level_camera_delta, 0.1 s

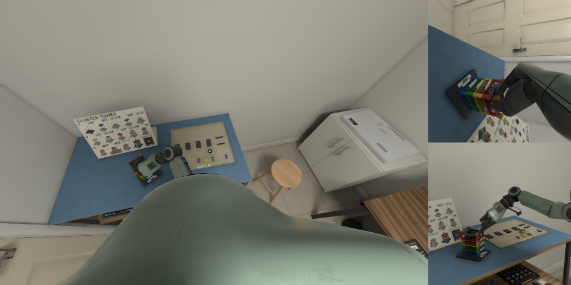R -391 785 330, -53 70 48, -67 0 -74, 3, tips 19 39 148, 21 70 150, 8 52 81, -13 49 72. Base. Camera 941, 0 85 53, 100 0 0

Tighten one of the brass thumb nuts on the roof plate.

R499500499501516501497t502519494i503481494m500500497r500501497
